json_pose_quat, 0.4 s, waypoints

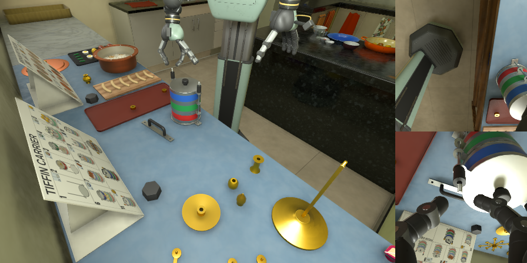R 492 -156 1101, 26 5 -96, -19 98 0, 28, tips 0 -24 144, 23 102 130, 0 22 146, -23 102 129. L 448 244 1182, -1 0 -100, 83 -56 0, 126, tips 0 85 139, 23 -84 140, 0 -84 140, -23 -84 140. Base. Camera 1237 248 1456, -70 -26 -67, -37 93 2
{"right": {"position": [0.492, -0.156, 1.101], "rotation": [0.132, -0.097, 0.986, 0.015], "gripper": 0.028, "thumb": [0.000, -0.024, 0.144], "index": [0.023, 0.102, 0.130], "middle": [0.000, 0.022, 0.146], "ring": [-0.023, 0.102, 0.129]}, "left": {"position": [0.448, 0.244, 1.182], "rotation": [0.000, -0.882, -0.471, 0.003], "gripper": 0.126, "thumb": [0.000, 0.085, 0.139], "index": [0.023, -0.084, 0.140], "middle": [0.000, -0.084, 0.140], "ring": [-0.023, -0.084, 0.140]}, "base": [0.000, 0.000, 0.000]}

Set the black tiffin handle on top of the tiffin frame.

{"right": {"position": [0.492, -0.156, 1.119], "rotation": [0.130, -0.097, 0.987, 0.014], "thumb": [0.000, -0.023, 0.144], "ring": [-0.023, 0.102, 0.130]}, "left": {"position": [0.449, 0.244, 1.182], "rotation": [0.001, -0.882, -0.471, 0.003], "thumb": [0.000, 0.086, 0.138], "index": [0.023, -0.085, 0.140]}}
